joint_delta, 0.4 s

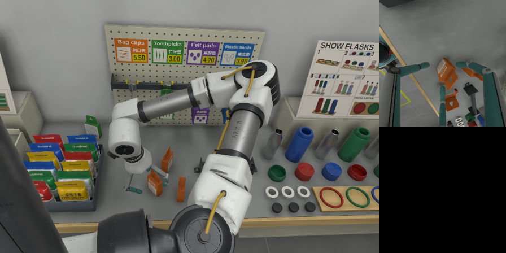R joints 108 39 -120 123 -101 79 -38, 402 -170 80, 14 -24 -96, 51 -81 28, 81, tips 0 -47 200, 41 23 199, -41 23 199. Torso joints 355. Base. Camera -147 -108 925, 66 -21 -72, -22 -97 9

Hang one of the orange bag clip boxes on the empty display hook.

R497493484499486484511501t500500500i501500500m500500500 T494 B500500500
